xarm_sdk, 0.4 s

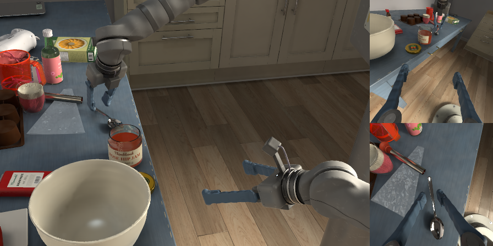R 747 -225 42, 25 -33 -91, -80 -60 0, 30. L 411 142 74, 62 -61 -50, -70 -71 0, 124. Camera 550 833 694, -4 -83 -56, -100 2 5
right.set_servo_cartesian([747.1, -224.9, 41.8, 180.0, -24.7, -52.8])
right.set_gripper_position(208)
left.set_servo_cartesian([410.5, 141.8, 73.6, -179.9, -60.2, -44.8])
left.set_gripper_position(850)

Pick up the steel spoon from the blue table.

right.set_servo_cartesian([745.6, -220.6, 19.7, 180.0, -25.2, -52.9])
right.set_gripper_position(181)
left.set_servo_cartesian([410.5, 141.8, 73.6, -179.9, -60.3, -44.8])
